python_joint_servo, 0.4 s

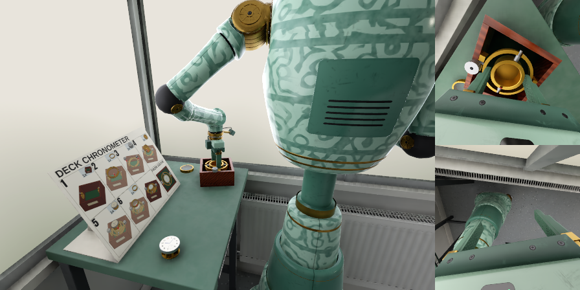R joints -10 2 -16 122 55 -142 55, 263 -171 159, 1 0 -100, 28 -96 0, 110. L joints -27 49 -11 110 61 -82 -15, 203 390 80, 0 1 -100, -88 -47 -1, 69. Torso joints 585. Base. Camera -682 196 517, 91 19 -36, 20 -98 -2
right.servo_j([-0.183, 0.038, -0.272, 2.121, 0.952, -2.482, 0.952])
right.gripper.move(0.110)
left.servo_j([-0.465, 0.864, -0.187, 1.913, 1.073, -1.439, -0.258])
left.gripper.move(0.069)
torso.move(0.585)
base.move(0.000, 0.000, 0.000)

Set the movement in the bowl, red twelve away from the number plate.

right.servo_j([-0.184, 0.038, -0.273, 2.123, 0.951, -2.481, 0.952])
left.servo_j([-0.592, 0.934, -0.088, 2.055, 1.121, -1.474, -0.090])
left.gripper.move(0.082)
